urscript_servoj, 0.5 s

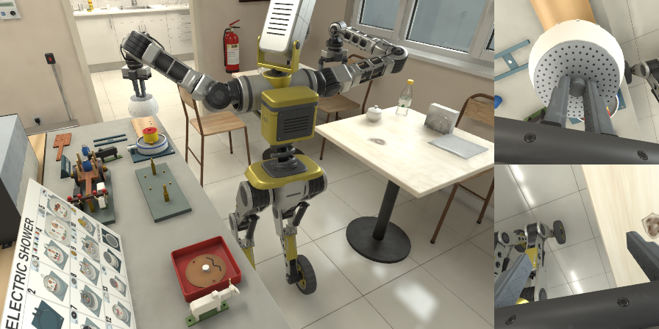R joints 32 103 -8 119 -68 105 -153, 288 -403 241, 0 0 -100, 0 -100 0, 110. L joints -30 131 13 77 130 -78 -31, 453 465 209, 0 0 -100, -49 -87 0, 17. Torso joints 389. Base. Camera -966 480 697, 79 -29 -54, -34 -94 -1
servoj([0.5519, 1.7954, -0.1407, 2.0706, -1.1887, 1.8368, -2.6689]) # right
rq_move(0) # right
servoj([-0.5318, 2.2944, 0.2307, 1.3440, 2.2725, -1.3562, -0.5355]) # left
rq_move(215) # left
set_torso([0.389])
set_base([0.000, 0.000, 0.0000])

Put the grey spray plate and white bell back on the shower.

servoj([0.5560, 1.7959, -0.1454, 2.0729, -1.1889, 1.8352, -2.6680]) # right
servoj([-0.1247, 2.2880, -0.1080, 1.6697, 2.2822, -1.3018, 0.4768]) # left
rq_move(255) # left
set_base([0.000, 0.000, -0.0001])
